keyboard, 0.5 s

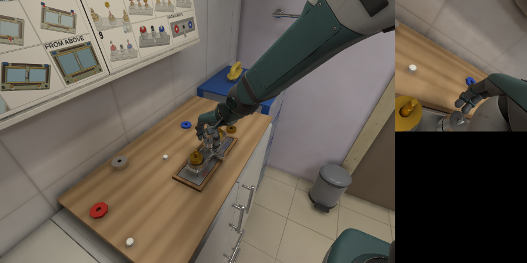R 25 427 505, -1 100 2, -52 -3 85, 53, tips 12 12 124, 24 80 126, 7 80 125. Base. Camera 553, -1 61 80, 100 2 0

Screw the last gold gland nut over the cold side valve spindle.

> d1 r12 w1 thumb 0 -1 0 index 0 2 0 middle 0 2 0
